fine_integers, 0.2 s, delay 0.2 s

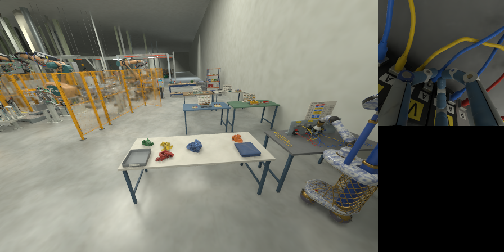R 592 -137 62, 12 0 -99, -8 100 -1, 7, tips 0 -17 144, 8 5 141, -7 5 142. Base. Camera -1012 2052 1149, 90 -7 -43, -10 -99 -4
59234,-13706,6154,-1250,30196,-97,679,0,-1668,14357,781,482,14133,-655,514,14180,0,0,0

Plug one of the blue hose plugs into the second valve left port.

59849,-13741,6098,-1248,30173,-111,302,0,632,12857,470,-1021,13514,-546,-1000,13656,1,-10,-4
